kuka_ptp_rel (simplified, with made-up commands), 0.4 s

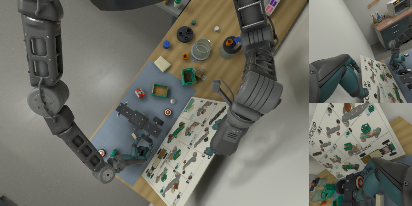R joints 50 28 -82 42 139 -70 -12, 486 -130 88, -73 63 -27, 66 56 -50, 29, tips 14 15 124, 15 73 125, 6 45 63, -10 43 56. L joints 44 17 -30 111 39 -99 12, 538 67 407, 0 0 -100, -82 57 0, 35, tips 15 -12 124, 15 -81 125, 7 -44 74, -10 -40 66. Torso joints 581. Base. Camera 492 -100 1040, -16 5 -99, 28 96 1

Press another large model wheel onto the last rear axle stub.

R: PTP_REL {A1 -0.79, A2 1.25, A3 -0.03, A4 3.58, A5 -0.40, A6 2.06, A7 1.07}
R: GRIP(12.6)
R: SET_thumb({thumb_x 1.4, thumb_y 25.1, thumb_z -11.6})
R: SET_index({index_x 4.2, index_y -23.6, index_z -13.7})
L: PTP_REL {A1 -0.11, A2 0.11, A3 0.05, A4 0.17, A5 0.05, A6 -0.08, A7 0.01}
L: GRIP(35.6)
